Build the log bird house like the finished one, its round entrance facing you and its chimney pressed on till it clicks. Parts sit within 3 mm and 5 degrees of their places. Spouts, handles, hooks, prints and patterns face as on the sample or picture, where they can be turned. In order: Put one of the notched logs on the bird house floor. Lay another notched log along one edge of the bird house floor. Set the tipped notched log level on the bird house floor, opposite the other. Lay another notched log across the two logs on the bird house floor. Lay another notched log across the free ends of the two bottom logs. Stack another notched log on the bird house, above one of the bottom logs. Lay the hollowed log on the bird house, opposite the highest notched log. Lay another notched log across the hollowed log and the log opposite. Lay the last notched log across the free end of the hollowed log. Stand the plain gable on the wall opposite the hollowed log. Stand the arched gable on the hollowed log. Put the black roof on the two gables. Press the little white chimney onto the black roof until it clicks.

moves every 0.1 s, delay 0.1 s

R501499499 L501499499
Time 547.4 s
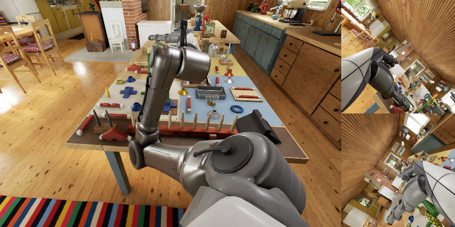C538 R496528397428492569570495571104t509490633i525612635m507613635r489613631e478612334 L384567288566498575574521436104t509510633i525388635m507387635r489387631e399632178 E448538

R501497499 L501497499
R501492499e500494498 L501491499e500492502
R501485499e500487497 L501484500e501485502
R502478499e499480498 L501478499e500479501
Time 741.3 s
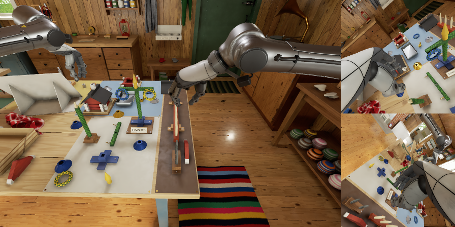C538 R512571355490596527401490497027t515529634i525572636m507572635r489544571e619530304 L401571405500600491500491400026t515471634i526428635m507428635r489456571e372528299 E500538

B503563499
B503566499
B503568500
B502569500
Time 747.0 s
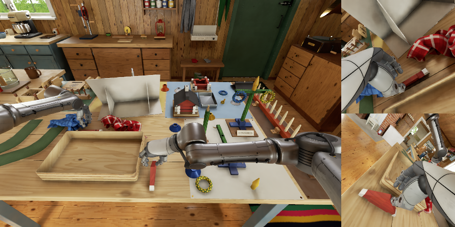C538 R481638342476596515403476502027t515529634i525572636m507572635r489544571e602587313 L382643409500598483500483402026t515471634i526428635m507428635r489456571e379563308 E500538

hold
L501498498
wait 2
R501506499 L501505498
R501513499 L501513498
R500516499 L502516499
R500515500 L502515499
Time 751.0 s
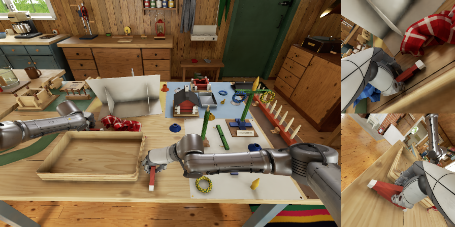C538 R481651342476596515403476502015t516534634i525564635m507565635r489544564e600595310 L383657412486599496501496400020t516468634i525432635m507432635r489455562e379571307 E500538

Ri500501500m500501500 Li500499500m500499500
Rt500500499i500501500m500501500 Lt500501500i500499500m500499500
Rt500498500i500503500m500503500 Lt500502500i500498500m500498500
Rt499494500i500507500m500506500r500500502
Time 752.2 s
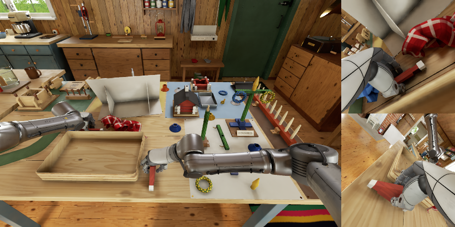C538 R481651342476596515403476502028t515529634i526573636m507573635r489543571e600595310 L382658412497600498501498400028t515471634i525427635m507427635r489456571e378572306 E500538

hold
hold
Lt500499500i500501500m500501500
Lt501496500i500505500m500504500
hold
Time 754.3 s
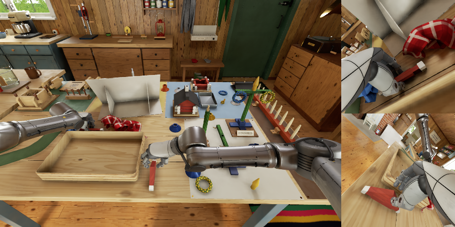C538 R482640342475596512404474507028t515529634i526573636m506573635r489543571e602591311 L382658412500600498501498400018t516467634i526433635m507432635r489455561e378572305 E500538

R513482506490511507500 L504476498501501500500t501481494
R514487506489512507500e514501491 L513467495503503501500t501481494
R514487506489512507500 L522462490505505502500t501481494
R514487506489512507500 L533466485508508503500t501481494
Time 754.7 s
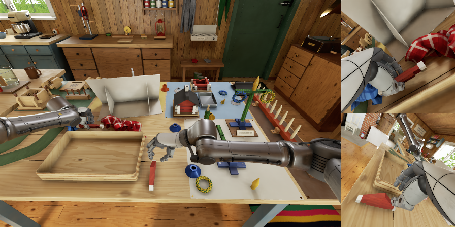C538 R487632345466594502410467528028t515529634i526573636m506573635r489543571e609589308 L386647411498600502498502400018t516467634i526433635m507432635r489453560e374567303 E500538

R513487506489512507500 L543474482510510503500t501481494
R514488506489512507500 L547479481511511503500t501481494
R514488506489511507500 L547480482512511503500t501481494
R514488506489511507500 L547481482512511503500t501481494e494509490
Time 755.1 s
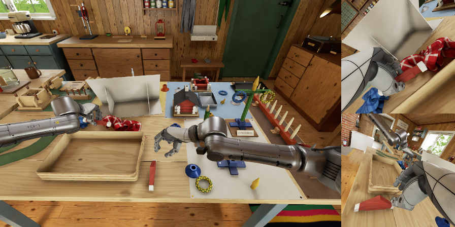C538 R492626348456589493421464549028t515529634i526573636m506573635r489543571e614591302 L403635405494598518482517403018t516467634i526433635m507432635r489453560e366565294 E500538

R514488506489512507500 L547481481511511504500t501481494e497508494
R513487506489512507500 L547480481511512504500t501481494
R514487506489512507500 L547481481511512503500t501481494
R514488506489512507500 L547481482511512503500t501481494
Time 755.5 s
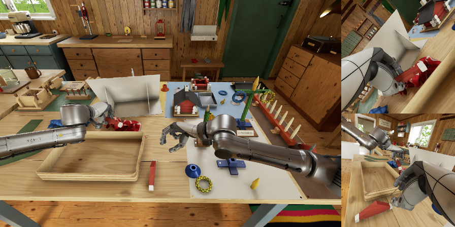C538 R498621351444582487435467568028t515529634i526573636m506573635r489543571e618594297 L423626398492593536465532412018t516467634i526433635m507432635r489453560e363568290 E500538

R513488505489512507500 L547481482511512504500t500481494
R513488505489512507500 L546482482511511504500t500481494
R513488505489512506500 L545481482511511503500t500481494e508513506
R513488505489512506500 L545481482512511503500t500481494e509510508
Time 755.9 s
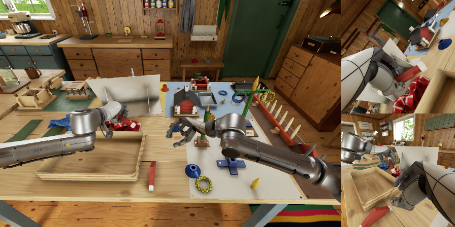C538 R503615354433573485452474584028t515529634i526573636m506573635r489543571e621598291 L443618390495585552449543425018t516467634i526433635m507432635r489453560e364574290 E500538

R513487505490512507500 L545481482512511504500t500481494
R513488505490512507500 L545481482511512504500t500481494
R513488505489512507500 L545481482511512504500t500481494
R513488505489511507500 L544481483511511504500t500481494
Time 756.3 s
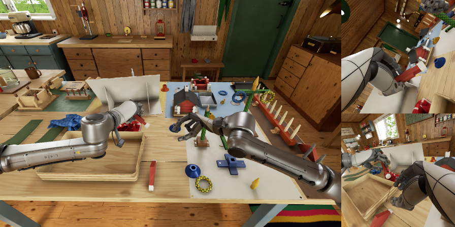C538 R508610357424563487471485595028t515529634i526573636m506573635r489543571e623602286 L463609383500574567435551444018t516467634i526433635m507432635r489453560e368579294 E500538

R513488505489511507500 L544482483511511504500t500481494e517507516
R512487505489512507500 L545481482511511504500t500481494m500508497e518505517
R512487504489512507500 L544480483512511503500t500481494e519505517
R512487504489512506500 L542482484511511503500t500481494e519505516
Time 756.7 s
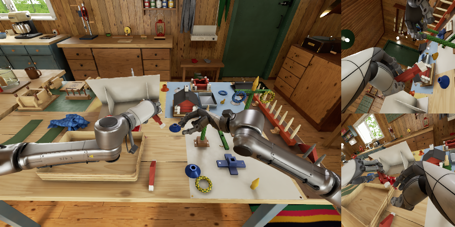C538 R514604359415552491489500599028t515529634i526573636m506573635r489543571e623605282 L483600376508562578424555465018t516467634i526433635m507432635r489453560e375582300 E500538

R512488504489512506500 L538483485510510503500t500481494e518504515
R512488504490512507500 L528487488507508503500t500481494
R512488504490512507500 L518491492505505502500t500481494
R512487504489512507500 L509495496t500481494
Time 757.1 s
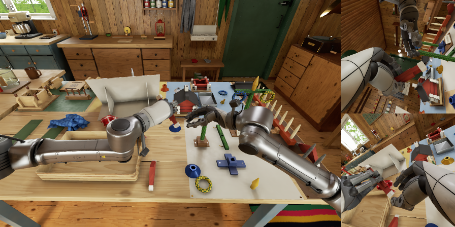C538 R519598362409542499507516598028t515529634i526573636m506573635r489543571e623608280 L498594371516551584418554482018t516467634i526433635m507432635r489453560e383583307 E500538

R511487504489511507500 L502498498501501500500t500481494
R510487504489511506500 Lt500481494
R508489504489511506500t500499500i500501500m500501500 Lt500481494
R494493506491510506500 Lt500481494
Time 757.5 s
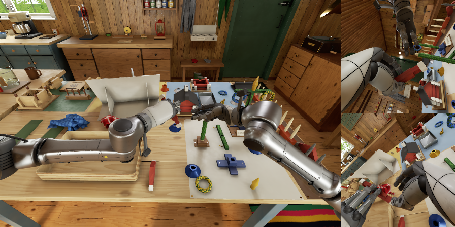C538 R524593365406533509521534591028t515529634i526573636m506573635r489543571e622609280 L499593371517550585417554485018t516467634i526433635m507432635r489453560e384583308 E500538

R480499507493508505500 Lt500481494
R476503506496505502500 Lt500481494
R480504503 Lt500481494
R489502500 Lt500481494
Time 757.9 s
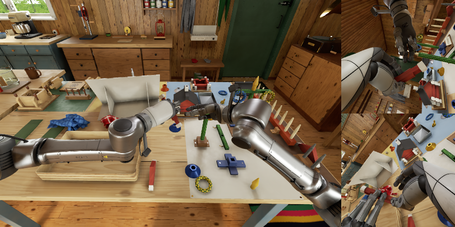C538 R517593368405528516528544585030t515528634i526574636m506574635r489543571e614614285 L499593371517550585418554484018t516467634i526433635m507432635r489453560e384583307 E500538

Lt500481494
R500499498 Lt500481494
Lt500481494
Lt500481494
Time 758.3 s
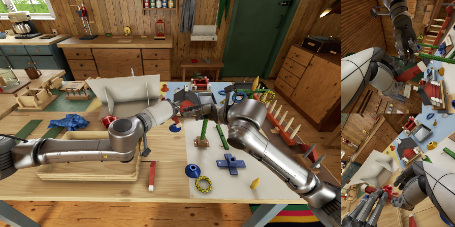C538 R515593368406529516528544586030t515528634i526574636m506574635r489543571e612615286 L499593371517550585418554484018t516467634i526433635m507432635r489453560e384583307 E500538

Lt500481494
R499499499 L499500499t500481494
R499499500 Lt500481494
L499499500t500481494
Lt500481494
Lt500481494
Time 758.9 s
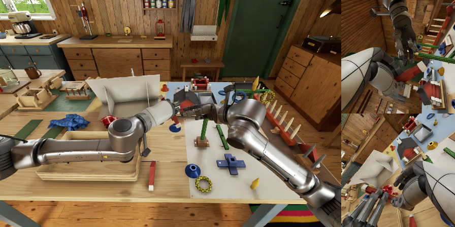C538 R515593368406529516528544586030t515528634i526574636m506574635r489543571e611615286 L499593371517550585418554484018t516467634i526433635m507432635r489453560e384583307 E500538

L500499498t500481494
R497500499 Lt500481494
R490502499500500501500 Lt500481494
R485504500500500502500 Lt500481494
R484505501 Lt500481494
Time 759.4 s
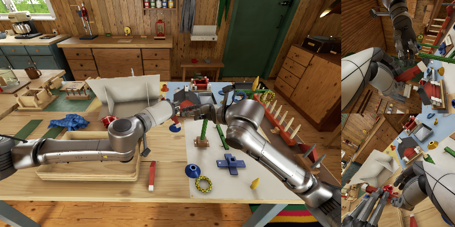C538 R513594368405528516527544586030t515528634i526574636m506574635r489543571e609616287 L499593371517550585418554484018t516467634i526433635m507432635r489453560e384583307 E500538

R485504500500501501500 Lt500481494
R487503500e489504504 Lt500481494
R488503501e491502505 Lt500481494
R488502501 Lt500481494
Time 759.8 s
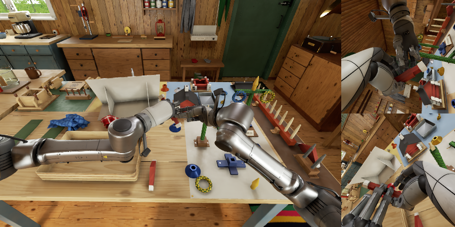C538 R507596369405526517527545585030t515528634i526574636m506574635r489543571e604619288 L499593371517550585418554484018t516467634i526433635m507432635r489453560e384583307 E500538

R491501500 Lt500481494
R496500499 Lt500481494
R499499499 Lt500481494
Lt500481494
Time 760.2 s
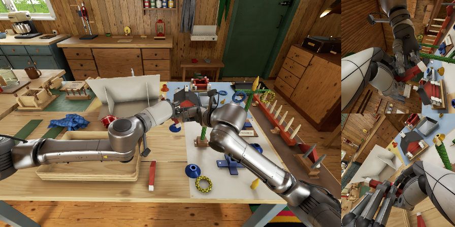C538 R503597370405527517527545585030t515528634i526574636m506574635r489543571e601620290 L499593371517550585418554484018t516467634i526433635m507432635r489453560e384583307 E500538

Rt500503500i500496500m500497500 Lt500481494
Rt501505500i500494500m500495500 Lt500481494
Ri500494500m500495500 Lt500481494
Rt501504500i500494500m500495500 Lt500481494
Rt500503500i500494500m500495500 Lt500481494
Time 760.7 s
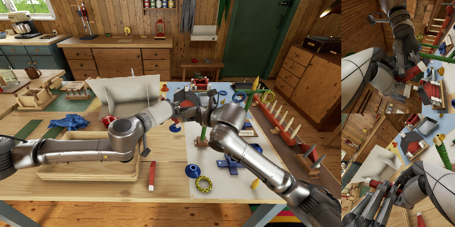C538 R503597370405527517527545585021t516532634i526569636m506569635r489543571e601620290 L499593371517550585418554484018t516467634i526433635m507432635r489453560e384583307 E500538

Rt500503501i500499500m500495500 Lt500481494
Rt501504500m500495500 Lt500481494
Rt500506498i499494498m500497498 Lt500481494
Rt501513495i498489497m500494496r500500497 Lt500481494
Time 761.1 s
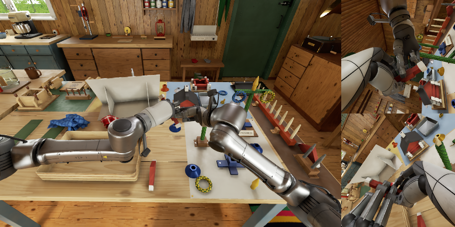C538 R503597370405527517527545585016t516534635i526567636m507565636r489543571e601620290 L499593371517550585418554484018t516467634i526433635m507432635r489453560e384583307 E500538

Rt502520492i498486495m500490494 Lt500481494
Rt502520493i498487496r500500497 Lt500481494
Rt502520493i498487496m499490496r500500497 Lt500481494
Rt502519493r500500497 Lt500481494
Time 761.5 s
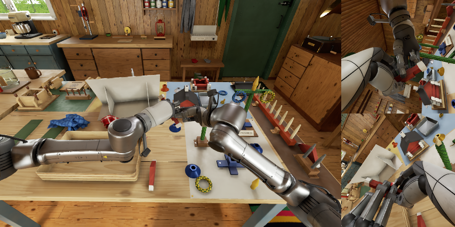C538 R503597370405527517527545585013t516536634i526565636m507565635r489543568e601620290 L499593371517550585418554485018t516467634i526433635m507432635r489453560e384583307 E500538

Rt502519493r500500497 Lt500481494
Rt502519493r500501497 Lt500481494
Rt501519493r500501497 Lt500489497i499506498m499505498
Rt501519493m500491496r500501497 Lt500499500i500501500m500501500
Rt501519493 Lt500501500i500499500m500499500
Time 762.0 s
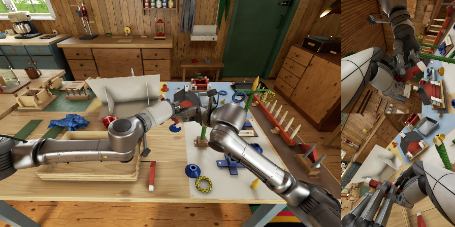C538 R503597370405526517528545585013t516536634i526565636m506564635r489544563e601620290 L499593371517550585418554484018t516467634i526433635m507432635r489453560e384583307 E500538

Rt501519493r500501498
Rt501520493 Lt500500499i500499500m500499500
Rt501520493r500502499 Lt500501500i500499500m500499500
Rt501520493 Lt499504500i500495500m500495500
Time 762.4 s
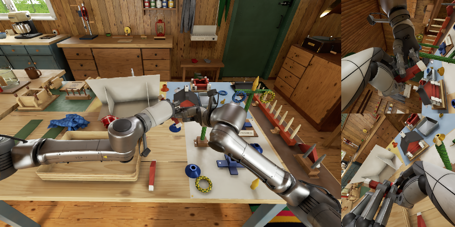C538 R503597370405526517527545585013t516536634i526565636m507564635r489545561e601620290 L499593371517550585418554484022t515469634i526431636m507431635r489453560e384583307 E500538

Rt501520493 Lt499506500i500493500m500494500r500502505
Rt501520493 Lt499504500i500495500r500503507
Rt501520493 Lt500501500r500503507
Rt501520493 L499497495r500501506
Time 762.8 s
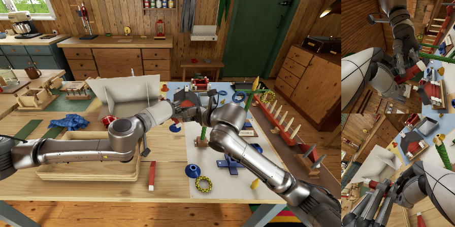C538 R503597370405526517527545585013t516535634i526564636m507564635r489547560e601620290 L499593371517550585418554484033t515474634i526425636m507425635r489455565e384583307 E500538

Rt501520493 L498493488
Rt501520493 L496489482r500500503
Rt501520493 L495487478
Rt502520493 L491487478
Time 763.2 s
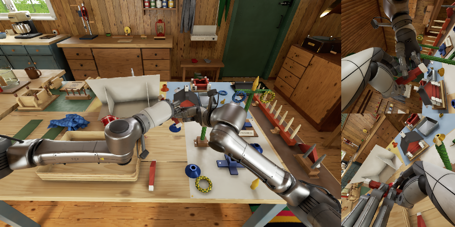C538 R503597370405526517527545585013t516535634i526564636m507564635r489547560e601619290 L498591366517550585418554485033t515474634i526425636m507425635r489456571e382582306 E500538

Rt502520493 L483488481e482487489
Rt502520493 L473489483e474484481
Rt502520493 L465490484e467483472
Rt502520493 L464492486
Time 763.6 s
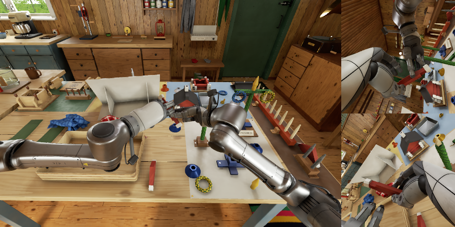C538 R503597370405526517527545585013t516535634i526564636m507564635r489547560e601620290 L490586358517550585418554485033t515474634i526425636m507425635r489456571e374577301 E500538

Rt502520493 L473494490
Rt502520493 L485497494
Rt502520493 L495499497
Rt502520493 L500499499
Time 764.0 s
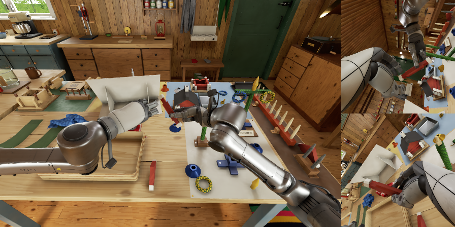C538 R503597370405527517527544585013t516535634i526564636m507564635r489547560e601620290 L479584354517550585418555485033t515474634i526425636m507425635r489456571e364572290 E500538

Rt502520493
Rt502520493
Rt502520493
Rt502520493
Rt502520493
